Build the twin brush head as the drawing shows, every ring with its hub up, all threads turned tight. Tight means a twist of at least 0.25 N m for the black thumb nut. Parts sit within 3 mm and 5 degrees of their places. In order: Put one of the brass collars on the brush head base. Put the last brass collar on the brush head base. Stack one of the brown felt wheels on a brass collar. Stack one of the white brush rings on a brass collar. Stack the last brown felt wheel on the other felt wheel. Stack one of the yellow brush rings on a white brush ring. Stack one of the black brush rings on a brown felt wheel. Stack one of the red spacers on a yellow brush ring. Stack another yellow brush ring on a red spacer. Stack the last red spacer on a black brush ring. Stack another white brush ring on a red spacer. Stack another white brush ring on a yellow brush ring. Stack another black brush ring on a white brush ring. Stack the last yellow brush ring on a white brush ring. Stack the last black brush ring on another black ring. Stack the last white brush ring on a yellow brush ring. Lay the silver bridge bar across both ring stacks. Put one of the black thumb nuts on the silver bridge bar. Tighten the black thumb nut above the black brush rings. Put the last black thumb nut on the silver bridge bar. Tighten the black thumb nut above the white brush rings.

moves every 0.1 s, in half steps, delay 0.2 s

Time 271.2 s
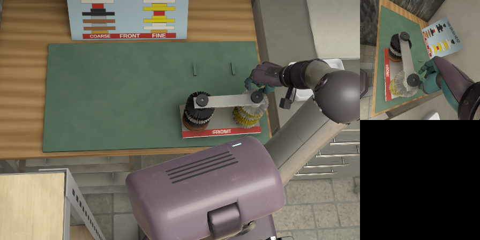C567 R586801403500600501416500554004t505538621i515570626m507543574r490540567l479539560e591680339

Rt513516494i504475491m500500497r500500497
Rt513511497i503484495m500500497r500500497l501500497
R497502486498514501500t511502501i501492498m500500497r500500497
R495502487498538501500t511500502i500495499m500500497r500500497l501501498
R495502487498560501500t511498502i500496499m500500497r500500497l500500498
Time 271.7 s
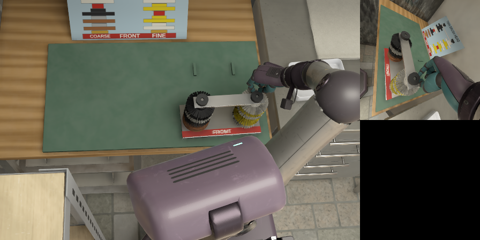C567 R587801402500600501416500554000t504543620i516562624m507543570r490540563l479539557e592680339

R495502485498574501500t512495503i500498500m500500497l500500498
R495502485498578501500t512493503i500501500m500501498r500501498l500501498e481480464
R495502485500580500500t512493504i500500501m500501500r500502499l500501500
R493504486500574500500t512487505i500501501m500500502r500501501l500500501
R493504486498564501500t511481506i500501501m499499505r500499505l500499504
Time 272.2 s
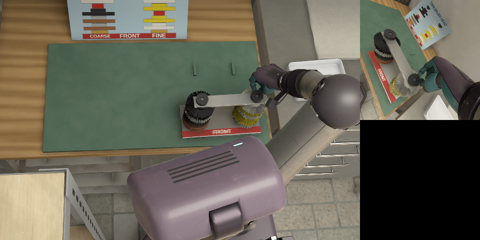C567 R587801403500600500443500582000t504546619i516561624m507544566r490540559l479540553e588677334

R490502484498552501500t512477507i499501500r500499504
R490504484498534501500t515473508m500500503
Rt517471508m500500502r500500502l500500502
Rt520468508m500500502
Rt522465508m500500502r500500502l500500502
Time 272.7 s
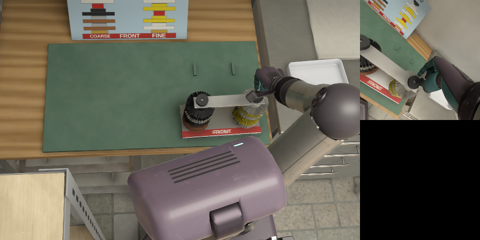C567 R587801403501600501483499599000t504546618i515563625m506543570r490540563l478540557e586674329

R497498497500500500500t524464507m500500502r500500502
Rt524462506
Rt526462505m500501502
Rt525465503
Rt525468502
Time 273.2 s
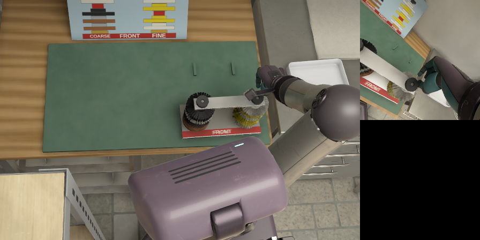C567 R588800404502600501485499599002t508537622i515563625m506543573r490540566l478540559e586674328

Rt525470501
hold
Rt525473501
Rt525470500i500504500
Rt526459497i500514500
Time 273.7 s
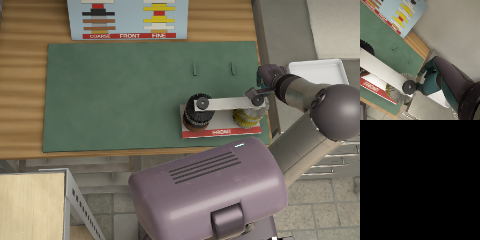C567 R589799404502600501485499599010t509529623i515563625m506544575r490540566l478540559e586674329

Rt526458497
R488506483t525460496
R497498499502500499500t522470495i500503500
Rt520483495
Rt522489496
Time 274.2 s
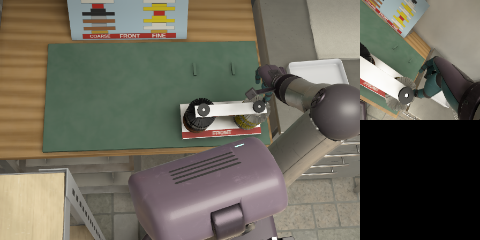C567 R588800404503600500484500599042t510504624i515577625m506544575r490540566l478540559e586674329

R496492495501504502500t515490497
R492494490t516491497
Rt512493498
Rt513494498
Rt509494498
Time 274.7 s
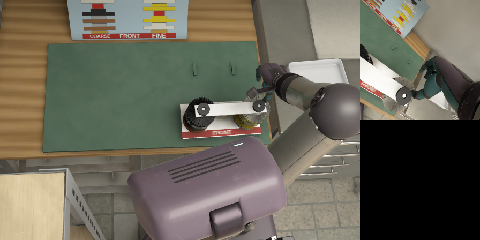C567 R589799405504600502483499598040t514506624i515578625m506544575r490540566l478540559e586674329

Rt511492498
Rt506490499
Rt506487500
Rt508486500
Rt508485500
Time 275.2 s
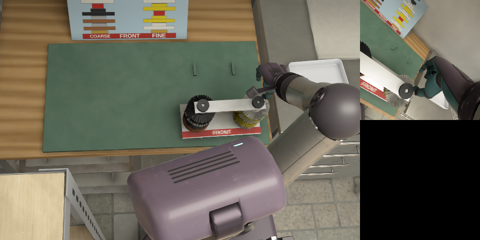C567 R589799405503600502483499599028t513518622i515578625m506544575r490540566l478540559e586674329

Rt507484500
Rt506485500
R494500489
R494500489t507483501
R499496496t502499502
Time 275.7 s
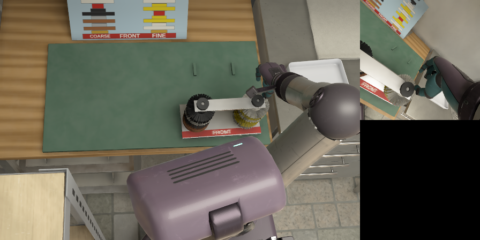C567 R589798406503600502484499599025t510521621i515578625m506544575r490540566l478540559e585674329

R496500495t497508502
R486508479t498509502
R479514469500496500500t501506501e516502486
R483512474501486502500t501503501
R491506486499474504500
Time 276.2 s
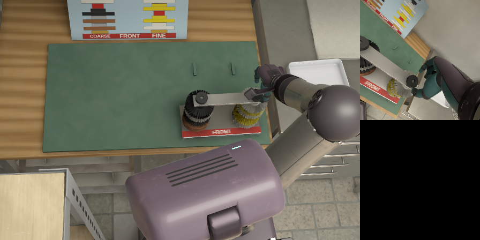C567 R587799403503600501484499599033t514513624i515578625m506544575r490540566l478540559e585674328

R498502494498468505500
R501500497496466506500
R501500496497460503500
R499500498497444503500
R499500498499426503500
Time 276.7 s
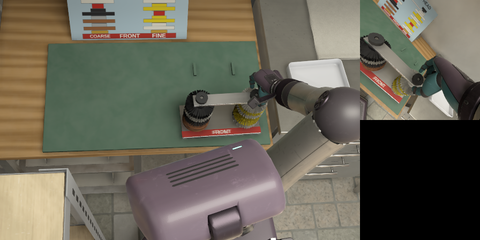C567 R585800400500600501468500595030t515516625i515578625m506544575r490540566l478540559e587675329

R501500497498414501500e528524539
R503500497500416500500
R502500495500440500500
hold
hold
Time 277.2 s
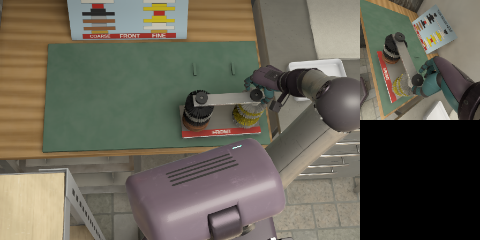C567 R585800400500600499425500567030t515516625i515578625m506544575r490540566l478540559e591678335

Rt500507500i500493500
Rt500512500i500488500
Rt500512500i500488500
Rt500505499i500496499m500500499
Rt501516495i502485495m500500497r500500498l501500498
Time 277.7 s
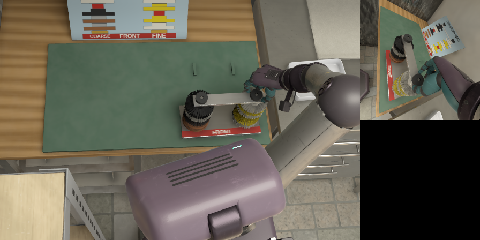C567 R585801400499600499417500556021t515522625i515571625m506544575r490540566l478540559e593680337

Rt502528490i504474490r500500497
R499498498500504500500t503532488i505470488m500500497l501500497
R499498498500516500500t503533488i505470488m500500497r500500497
R499498498500530500500m500500497r500500497l500500498
R497498499500538500500m500500497r500500497l500500498
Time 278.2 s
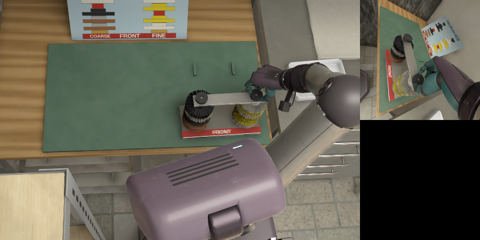C567 R585801400499600499418500557017t515525624i517568625m506544571r491540563l479540557e593680337

R500498500500544500500t505532488m500500497r500500497l500500498
R500498500500546500500
R501498502500546500500t509533488m500500497r500501497l500501498e488488477
R500498500499546498500
R500498500499546498500t510533488m500500497r499501498l500501498
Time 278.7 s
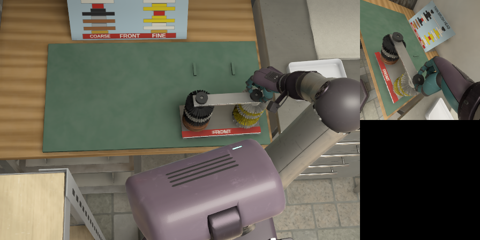C567 R585801400499600499437500578017t511525624i516568625m507544567r491540559l479540554e590677334

R502498499502546499500
R502498499502546499500
R502498499502544499500t511533488m500501499r500502499l500501499
R502498499500544500500e503494478
R502498499500542500500
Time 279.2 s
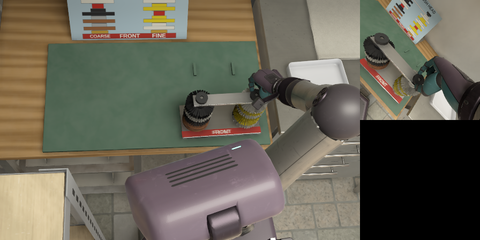C567 R585801400499600500465500594017t511525624i516568625m507544563r490541557l478541552e587675330

R503498497500542500500
R501498496498542501500t512533488i503471489
R501498496497542499500
R503498497499534498500
hold
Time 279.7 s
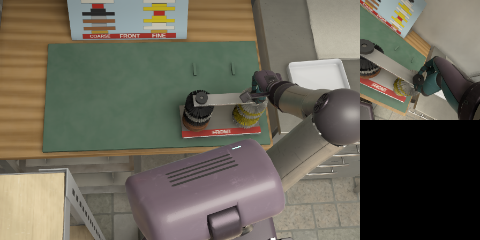C567 R585801400498600500495500600017t512525624i514569625m507545562r490543556l478542551e587674327

hold
hold
Rt513532488
hold
Rt509522494i502480494
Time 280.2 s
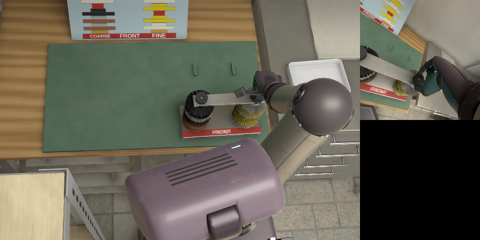C567 R585801401499600500506500600017t512525624i516569625m507545562r490543556l478542551e578672331

R502496495t501505499i500495499
Rt499498500i500501500
R501494496t499496500i499503500
R501496497500502500500t500491500i500505500m500500501r500500501l500500501
R501498497t501491500i499509500m500499505r500500503l500498504
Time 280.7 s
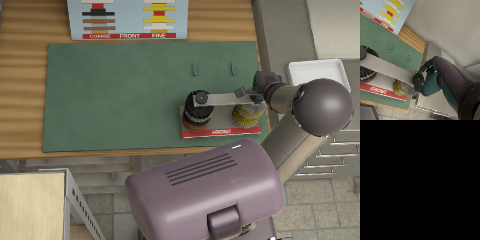C567 R585801400499600500506500600020t512524624i517572626m507545562r490543556l478542551e578672330

R499502498500496500500t502494500i499508500m500498507r500499503l500499503
R499502498500484500500t502498500i499502500m500498508r500498507l501498505e533508493
R500502500500470500500i499498500m500500506l500500503e555512483
R502498499501462502500t501501500m500501504r500500504l500500503e557514482
R502498499501456502500r500500502l500500502
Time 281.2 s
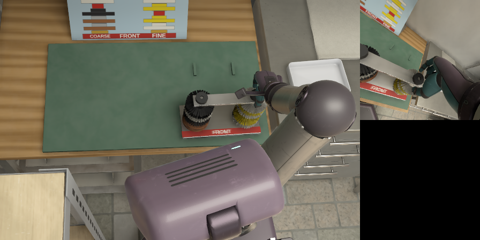C567 R585801400499600500502500600032t514515624i515580626m507543571r490541562l478540556e579672330

R500498500500444500500r500500502
R497500499500428500500
R499502496500416500500m500500501l501500501
R500502494498412501500
R502502493498410501500
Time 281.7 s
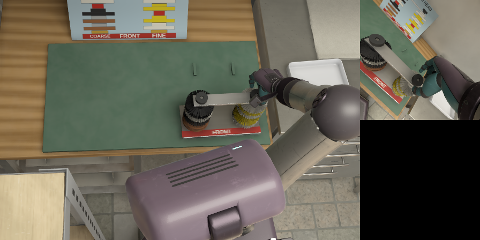C567 R585800401499600500463499593031t515516624i515578626m507544574r490541566l478540558e587675329

R502500495498416501500l500499501
R502500495500440500500e521520524
hold
hold
Rt500506500i500493500
